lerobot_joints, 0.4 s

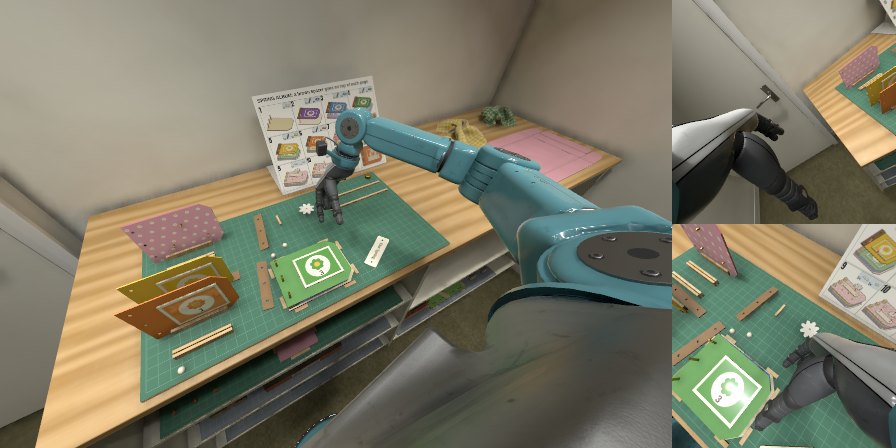R joints 66 54 -55 87 86 -87 37, 485 -287 94, -56 35 -75, 81 3 -59, 53, tips 15 -1 126, 15 90 126, 6 43 75. L joints 25 83 33 123 92 -104 30, 361 417 363, 0 0 -100, -100 0 0, 96, tips 15 12 123, 21 -106 124, 4 -106 125. Torso joints 287. Base. Head -37 47. Camera 140 -48 522, 54 -41 -73, -60 -80 0
{"right_j1.pos": 65.6, "right_j2.pos": 54.1, "right_j3.pos": -54.7, "right_j4.pos": 87.1, "right_j5.pos": 85.9, "right_j6.pos": -86.6, "right_j7.pos": 37.5, "right_grip.pos": 55, "right_thumb_x.pos": 14.9, "right_thumb_y.pos": -1.1, "right_thumb_z.pos": 125.9, "right_index_x.pos": 15.4, "right_index_y.pos": 90.1, "right_index_z.pos": 126.4, "right_middle_x.pos": 6.0, "right_middle_y.pos": 43.3, "right_middle_z.pos": 74.7, "left_j1.pos": 25.3, "left_j2.pos": 83.2, "left_j3.pos": 32.8, "left_j4.pos": 122.8, "left_j5.pos": 91.6, "left_j6.pos": -104.3, "left_j7.pos": 30.0, "left_grip.pos": 100, "left_thumb_x.pos": 15.1, "left_thumb_y.pos": 12.0, "left_thumb_z.pos": 123.1, "left_index_x.pos": 21.2, "left_index_y.pos": -105.7, "left_index_z.pos": 124.2, "left_middle_x.pos": 4.1, "left_middle_y.pos": -106.2, "left_middle_z.pos": 125.3, "t1.pos": 287.1, "forward.pos": 0.0, "left.pos": 0.0, "turn_left.pos": 0.0, "pan.pos": -36.9, "tilt.pos": 47.1}

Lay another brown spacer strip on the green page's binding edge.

{"right_j1.pos": 69.7, "right_j2.pos": 43.1, "right_j3.pos": -57.2, "right_j4.pos": 78.2, "right_j5.pos": 80.8, "right_j6.pos": -85.2, "right_j7.pos": 17.1, "right_grip.pos": 39, "right_thumb_x.pos": 16.1, "right_thumb_y.pos": 9.0, "right_thumb_z.pos": 117.7, "right_index_x.pos": 16.4, "right_index_y.pos": 76.2, "right_index_z.pos": 107.5, "right_middle_x.pos": 6.1, "right_middle_y.pos": 43.3, "right_middle_z.pos": 74.5, "left_j1.pos": 25.3, "left_j2.pos": 83.2, "left_j3.pos": 32.8, "left_j4.pos": 122.8, "left_j5.pos": 91.6, "left_j6.pos": -104.3, "left_j7.pos": 30.0, "left_grip.pos": 100, "left_thumb_x.pos": 15.1, "left_thumb_y.pos": 12.0, "left_thumb_z.pos": 123.1, "left_index_x.pos": 21.2, "left_index_y.pos": -105.7, "left_index_z.pos": 124.2, "left_middle_x.pos": 4.1, "left_middle_y.pos": -106.2, "left_middle_z.pos": 125.3, "t1.pos": 287.2, "forward.pos": 0.1, "left.pos": 0.1, "turn_left.pos": 0.0, "pan.pos": -36.9, "tilt.pos": 47.1}
